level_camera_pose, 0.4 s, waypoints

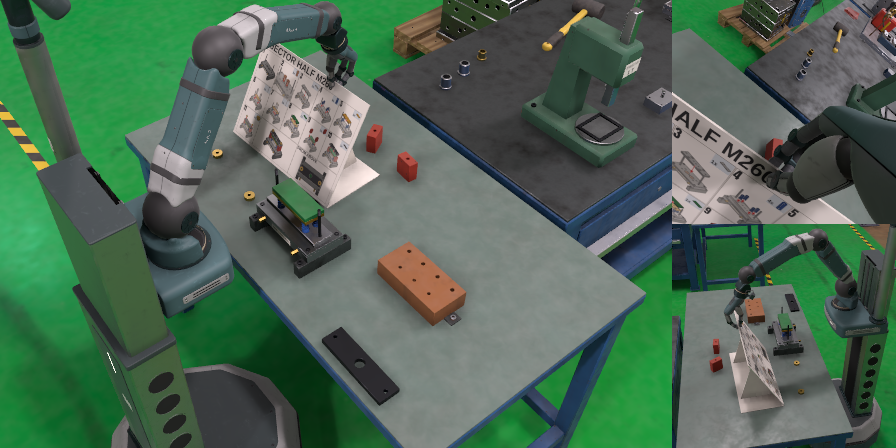R -12 1145 1592, -27 96 -7, 74 25 62, 0, tips 15 40 124, 24 55 125, 6 54 125. Base. Camera 1411, 0 72 69, 100 1 0
R497786648473596493574525562000t500500500i500500500m500500500 B500500500

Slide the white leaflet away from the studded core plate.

R488786659471596498574524562000t501509497i499497499m500493497
